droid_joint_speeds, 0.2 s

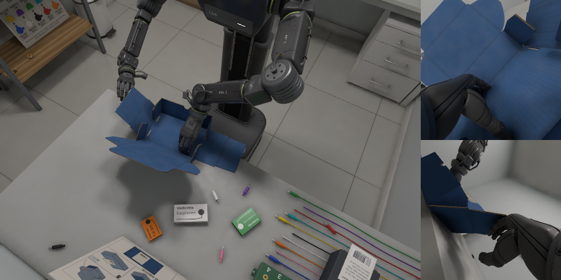R joints -9 44 -17 98 -6 28 23, 489 -225 865, 81 36 -47, 24 53 81, 36, tips 13 16 104, 18 64 105, 4 64 105, -11 65 102, -23 66 92. L joints 87 20 -128 106 31 -63 115, 486 49 811, 2 0 -100, -100 0 -2, 81, tips 13 11 103, 17 -86 105, 5 -91 103, -10 -90 102, -23 -88 86. Torso joints 735. Base. Camera 921 375 1740, -44 -23 -86, -51 86 3

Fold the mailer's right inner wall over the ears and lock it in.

[0.69, 0.60, -0.76, 0.12, -0.09, -0.12, 0.72, 0.48, 0.000, -0.016, 0.000, 0.000, 0.008, 0.001, 0.000, 0.011, 0.000, 0.000, 0.011, 0.000, 0.000, 0.012, 0.000, 0.00, 0.00, 0.00, 0.00, 0.00, 0.00, 0.00, 0.10, 0.000, 0.000, 0.000, 0.000, 0.000, 0.000, 0.000, 0.000, 0.000, 0.000, 0.000, 0.000, 0.000, 0.000, 0.000, 0.000, 0.000, 0.000, 0.00]
